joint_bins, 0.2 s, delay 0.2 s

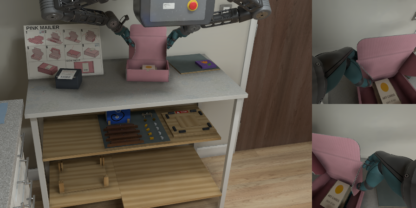R joints 34 64 -82 134 -1 -50 115, 376 -113 1072, 8 53 -84, 99 -17 -2, 55, tips 15 12 125, 21 82 125, 4 82 125, -13 82 122. L joints 49 61 -85 122 33 -32 80, 416 89 1080, -14 -53 -84, -98 20 4, 53, tips 14 -11 124, 21 -79 126, 4 -79 125, -13 -80 122. Torso joints 754. Base. Camera -1503 495 1732, 85 -25 -47, -26 -96 4

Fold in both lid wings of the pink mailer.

128 128 128 128 128 128 128 145 128 128 128 128 128 128 128 128 128 128 128 128 128 128 128 128 128 128 128 119 128 128 128 128 130 128 128 131 128 128 130 128 128 128 128 128
